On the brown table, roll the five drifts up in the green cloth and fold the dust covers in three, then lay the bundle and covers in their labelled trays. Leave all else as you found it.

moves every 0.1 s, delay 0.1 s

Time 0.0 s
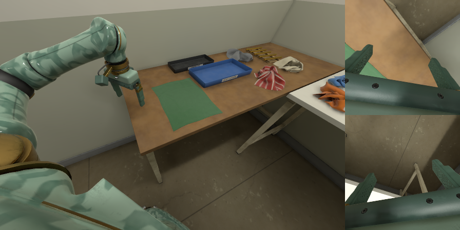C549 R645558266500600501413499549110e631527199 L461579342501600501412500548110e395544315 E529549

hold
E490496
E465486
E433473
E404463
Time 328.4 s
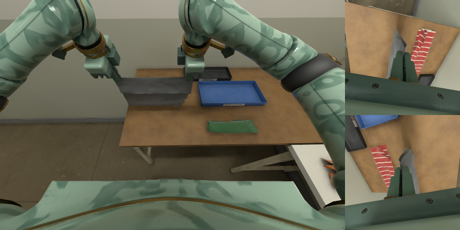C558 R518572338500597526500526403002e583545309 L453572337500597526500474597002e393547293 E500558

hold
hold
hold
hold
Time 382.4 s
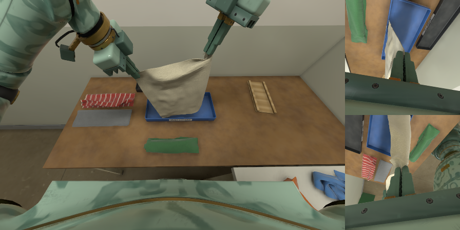C558 R527544331466594493558515420002e603506295 L475560328528593526491476597002e399546298 E500558

R499505495497513512500 L494492497500500508500
R499505495497513512500 L494492497500500508500e504485504
R499505495498513512500 L495492497500500507500e504485503
R498505495499512513500 L495492497501500507500
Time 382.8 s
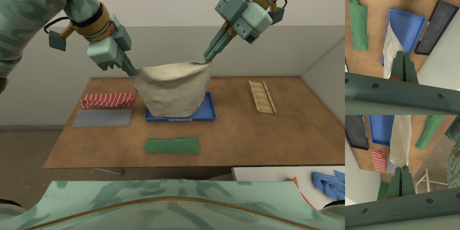C558 R527547329449586497537519409002e612513291 L473557327517595525495475597002e399538299 E500558

R498505494500511514500 L495492497501500507500
R499506495500511514500 L495492497500501507500
R499505495500511513500 L495493498500501506500
R499504495500510512500 L496494498500500506500
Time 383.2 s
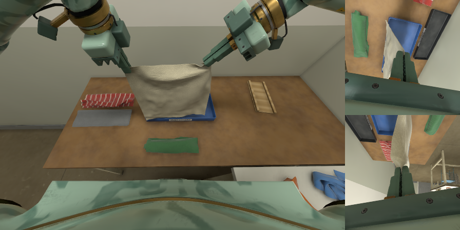C558 R526549327433574507516524404002e621521284 L470553326507596526498474597002e400530300 E500558

R499503496500508510500 L497494498500500505500
R500502497500506508500 L497495498500500504500
R500501498500504505500 Le499491498
R499501499500502503500 L499498499500500501500
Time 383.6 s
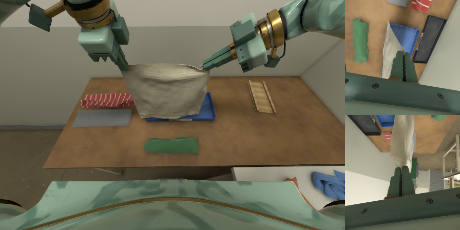C558 R526551326424563515502526403002e627526278 L469551325500597526499474597002e401524300 E500558

Re500498499
hold
hold
hold
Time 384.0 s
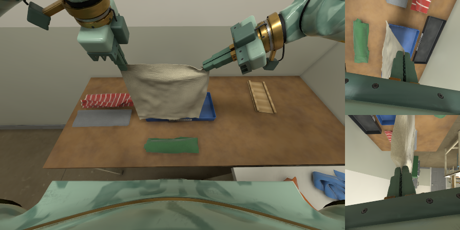C558 R526551326423562516500526403002e628526277 L469551325499597526499474597002e401522299 E500558

hold
hold
hold
hold
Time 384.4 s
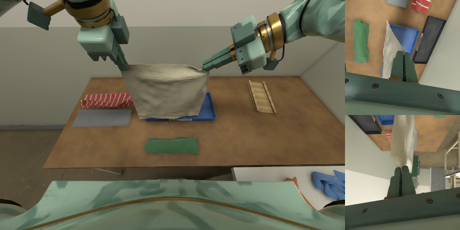C558 R526551326423562516500526403002e627526277 L469551325499597526499474597002e401522299 E500558

hold
hold
hold
hold
